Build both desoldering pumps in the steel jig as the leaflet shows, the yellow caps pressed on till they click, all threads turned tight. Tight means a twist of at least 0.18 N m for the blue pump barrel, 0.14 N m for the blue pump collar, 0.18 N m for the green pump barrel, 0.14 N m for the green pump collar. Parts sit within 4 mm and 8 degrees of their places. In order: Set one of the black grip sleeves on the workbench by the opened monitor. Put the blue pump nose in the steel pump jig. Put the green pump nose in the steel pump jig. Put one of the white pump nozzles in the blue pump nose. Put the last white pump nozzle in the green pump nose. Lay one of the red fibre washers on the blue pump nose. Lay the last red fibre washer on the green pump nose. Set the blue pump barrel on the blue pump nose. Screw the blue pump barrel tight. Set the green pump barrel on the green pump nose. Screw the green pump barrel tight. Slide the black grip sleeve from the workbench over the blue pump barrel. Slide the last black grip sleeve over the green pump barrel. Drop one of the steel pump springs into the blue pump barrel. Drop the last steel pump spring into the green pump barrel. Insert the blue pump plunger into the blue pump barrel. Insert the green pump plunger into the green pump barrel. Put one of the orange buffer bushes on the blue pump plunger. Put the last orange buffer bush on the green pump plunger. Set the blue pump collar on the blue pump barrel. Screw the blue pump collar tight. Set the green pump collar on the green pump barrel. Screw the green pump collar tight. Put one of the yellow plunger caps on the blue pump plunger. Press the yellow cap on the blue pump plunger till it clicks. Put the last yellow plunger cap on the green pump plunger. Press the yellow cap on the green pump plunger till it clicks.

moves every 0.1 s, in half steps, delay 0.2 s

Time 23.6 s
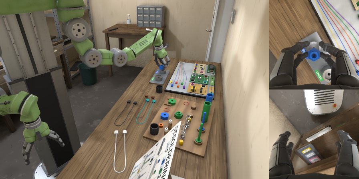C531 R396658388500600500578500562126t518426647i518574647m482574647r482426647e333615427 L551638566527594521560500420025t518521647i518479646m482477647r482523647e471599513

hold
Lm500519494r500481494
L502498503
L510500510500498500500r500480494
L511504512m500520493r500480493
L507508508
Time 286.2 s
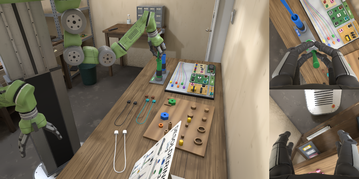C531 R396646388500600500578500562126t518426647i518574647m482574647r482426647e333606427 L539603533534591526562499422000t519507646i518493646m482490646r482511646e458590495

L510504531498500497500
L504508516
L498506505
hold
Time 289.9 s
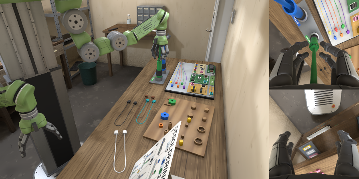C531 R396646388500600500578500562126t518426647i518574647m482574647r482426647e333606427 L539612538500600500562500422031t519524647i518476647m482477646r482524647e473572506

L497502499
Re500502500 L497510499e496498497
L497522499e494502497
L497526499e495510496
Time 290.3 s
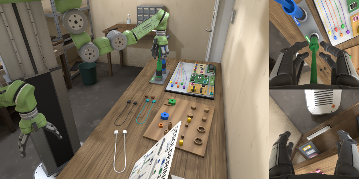C531 R396646388500600500578500562126t518426647i518574647m482574647r482426647e333606427 L539613538500600500562500422031t519524647i518476647m482477646r482524647e473571506

L497530499e496518497
L497532499e496520497
L499532498
L499530498
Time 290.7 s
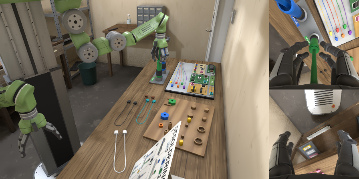C531 R396646388500600500578500562126t518426647i518574647m482574647r482426647e334606427 L539618538501600500562500422031t519524647i518476647m482477646r482524647e472573505

L497528499
L497520499
hold
hold
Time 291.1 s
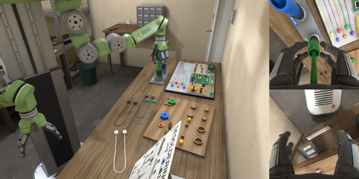C531 R396646388500600500578500562126t518426647i518574647m482574647r482426647e334606427 L539620538501600500562500422031t519524647i518476647m482477646r482524647e472575505

hold
L497492499
L497468499
L500432500
L497404499
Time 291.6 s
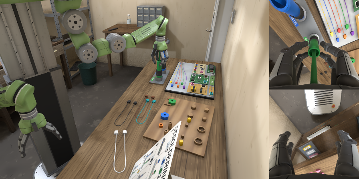C531 R396646388500600500578500562126t518426647i518574647m482574647r482426647e334606427 L539619538500600500562500422031t519524647i518476647m482477646r482524647e472573505

L497394495502500499500
L499400489502502499500
L507424476504504495500e503462489
L515452457508504489500e499496478
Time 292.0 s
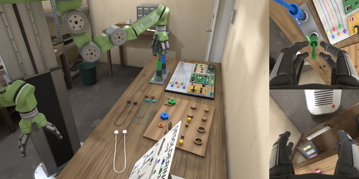C531 R396646388500600500578500562126t518426647i518574647m482574647r482426647e334606427 L539600537501600501562500422031t519524647i518476647m482477646r482524647e473559505

Re498490501 L522486437510506485500e493530463
L528510418513510482500
L529528408513512479500
L527536405513512479500
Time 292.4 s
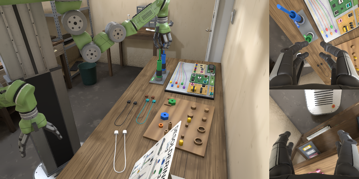C531 R396646388500600500578500562126t518426647i518574647m482574647r482426647e333605427 L544592527509599507559500419031t519524647i518476647m482477646r482524647e472564498

L522538403512510480500
L519538402511510483500
L514540403509512483500
L510540403507512484500
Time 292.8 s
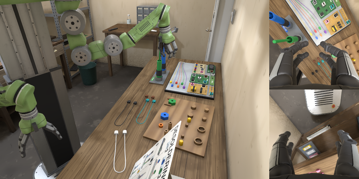C531 R396646388500600500578500562126t518426647i518574647m482574647r482426647e333605427 L550600507525596515552500414031t519524647i518476647m482477646r482524647e467579487

L506538403505512488500
L503536402503512494500
L498538402501512497500
L497538403499512498500
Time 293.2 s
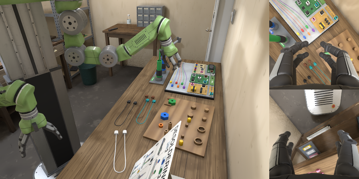C531 R396646388500600500578500562126t518426647i518574647m482574647r482426647e333605427 L553609483536592518543500410031t519524647i518476647m482477646r482524647e463588479

L494538403499512498500
L494538403498512501500
L494538403497512504500
L494536403497512504500
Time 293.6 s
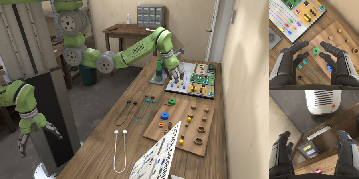C531 R396646388500600500578500562126t518426647i518574647m482574647r482426647e333605427 L552618461538592515535500406031t519524647i518476647m482477646r482524647e461592472

L494536403497512504500
L492536404497512504500
L492536404497512504500
L492536404497512504500
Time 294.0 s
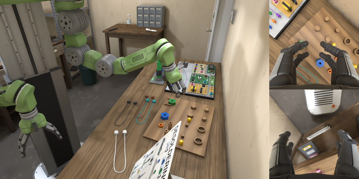C531 R396646388500600500578500562126t518426647i518574647m482574647r482426647e333605427 L552625443536593511528501404031t519524647i518476647m482477646r482524647e463593464

L494534407497512502500
L493532414498512501500
L495526434498510501500
L495516455
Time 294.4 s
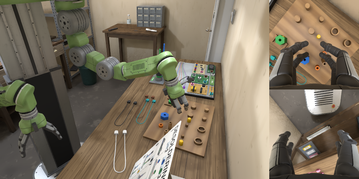C531 R396646388500600500578500562126t518426647i518574647m482574647r482426647e333605427 L550634422534594507520501402031t519524647i518476647m482477646r482524647e466593456

L497506479
hold
hold
hold
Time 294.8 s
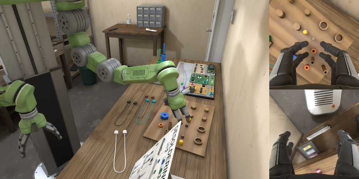C531 R396646388500600500578500562126t518426647i518574647m482574647r482426647e333605427 L550637413534594506517500401031t519524647i518476647m482477646r482524647e467593453

L498498501500502500500
L498502501
L499516503
L499532503
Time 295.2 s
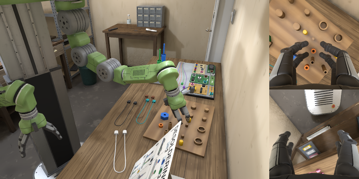C531 R396646388500600500578500562126t518426647i518574647m482574647r482426647e333605427 L550637413534594505516500401031t519524647i518476647m482477646r482524647e467593453

L497542504
L497544502
L498534501
L498520501
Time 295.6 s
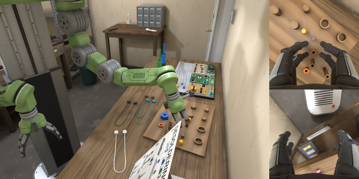C531 R396646388500600500578500562126t518426647i518574647m482574647r482426647e333605427 L550644414534594506516500401031t519524647i518476647m482477646r482524647e466596454

L498508501
hold
hold
hold
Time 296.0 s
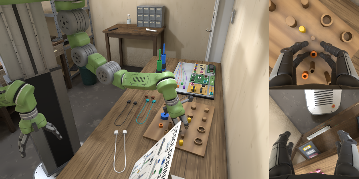C531 R396646388500600500578500562126t518426647i518574647m482574647r482426647e333605427 L550648414534594505516500401031t519524647i518476647m482476646r482524646e466597454

Lt500494499i500506499m500505500r500495500
Lm500510500r500490500
Lt500495500i500506500r500490500
Lt500496500i500505500m500505500r500495500
Lt500496500i500504500m500499500r500500499
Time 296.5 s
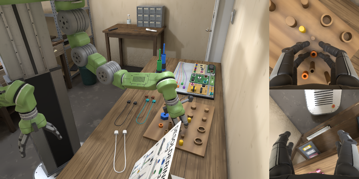C531 R396646388500600500578500562126t518426647i518574647m482574647r482426647e333605427 L550648414534594505516500401021t519518646i518482646m482483647r482518647e466597454

Lt500499500i500502500m500503499r500497499
Lt500497499i500505498m500508497r500491497
Lt500494497i500510495m500513495r500486495
Lt500492497i500512495m500516494r500483494
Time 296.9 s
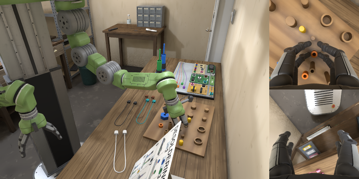C531 R396646388500600500578500562126t518426647i518574647m482574647r482426647e333605427 L550648414534594505516500401014t519515646i518486646m482484646r482517646e466597454

L498500501r500484494
hold
Lt500499499i500502499
Lt500505502i500493503m500506499r500494499
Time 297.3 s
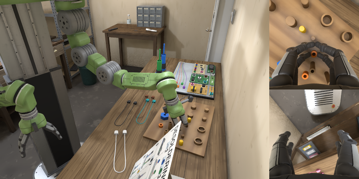C531 R396646388500600500578500562126t518426647i518574647m482574647r482426647e333605427 L550648414534594505516500401000t519509644i518495642m482484646r482516646e466597454

Lt500506502i500492503m500505499r500495499
Lt500503501i500495502m500507498r500493498
Lt500497498i500504498m500513495r500487495
Lt500494498i500509497m500516494r500484494
Lt500495498
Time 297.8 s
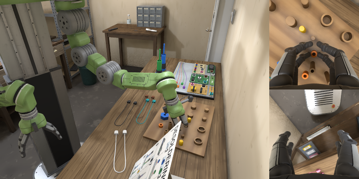C531 R396646388500600500578500562126t518426647i518574647m482574647r482426647e333605427 L550648414534594505516500401006t519512645i518490644m482484646r482516646e466597454

Li500504498r500485494
Li500502499
L498496501t500505502i500493502m500506498r500494498
L498490501t500506502i500492503m500505499r500495499
L500480500t500503502i500495502m500507498r500493498
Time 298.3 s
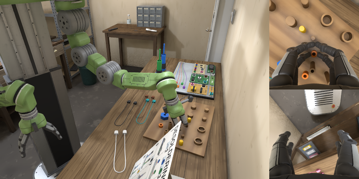C531 R396646388500600500578500562126t518426647i518574647m482574647r482426647e333605427 L550648414534594505516500401000t519510644i518494643m482484646r482516646e466597454

L500472500t500497499i500504498m500513495r500487495
L498476501t500494497i500508496m500516493r500484493
L498486501m500516494r500485494
Li500504499r500485494
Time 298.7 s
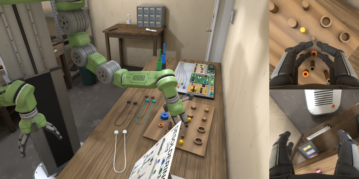C531 R396646388500600500578500562126t518426647i518574647m482574647r482426647e333605427 L550644414534594505516500401001t519510644i518493642m482484646r482515646e466596454

L498498501t500499500i500502500
Lt500502501i500498501m500511496r500489496
L498494513500498500500t500506502i500492503m500505498r500496498
L498484533500496500500t500504502i500494503m500507498r500493498
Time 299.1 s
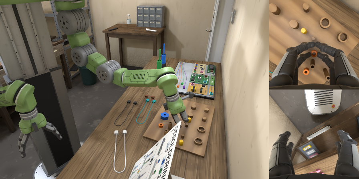C531 R396646388500600500578500562126t518426647i518574647m482574647r482426647e333605427 L550643414534594505516500401000t519509643i518495642m482485646r482515646e466595454

L498472558500492500500t500498499i500502499m500513495r500487495
L499460581500488500500t500494498i500507497m500515494r500484494
L498454595500486500500
L499454601500486500500m500515494
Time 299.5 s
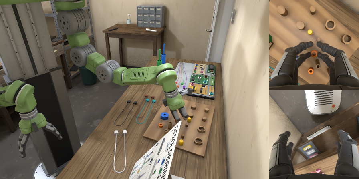C531 R396646388500600500578500562126t518426647i518574647m482574647r482426647e333605427 L550638425534594507521500402001t519510644i518494643m482485646r482516646e464596459

L500454603500486500500
L499452601501486502500t500502501i500498501m500511496r500489496
L499452601503484501500t500506502i500492503m500505499r500496499
L497452602503484501500t500504502i500495502m500507498r500493498
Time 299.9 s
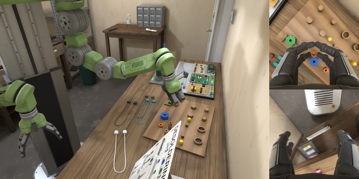C531 R396646388500600500578500562126t518426647i518574647m482574647r482426647e333605427 L550628447533594510531499405000t519509644i518495642m482485646r482515646e462595468

L498452604501486502500t500498499i500502499m500513495r500487495
L498450604501486502500t500494498i500508497m500516494r500485494
L499452601502484499500t500495498i500507497r500485494
L499452601502484499500m500515494
